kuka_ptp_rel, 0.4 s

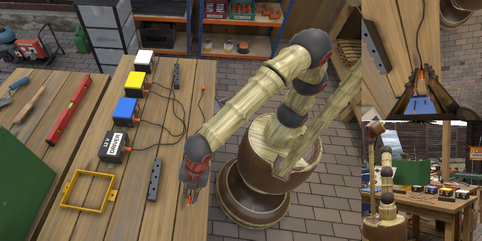R joints -64 8 17 93 4 54 -44, 271 537 964, 0 15 -99, -96 -26 -4, 14. Torso joints 57. Base. Camera 154 783 1776, 31 -52 -80, -88 -48 -2

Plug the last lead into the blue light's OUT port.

PTP_REL {A1 3.93, A2 -9.26, A3 -1.10, A4 4.09, A5 -0.47, A6 -6.54, A7 6.99}
GRIP(0.0)
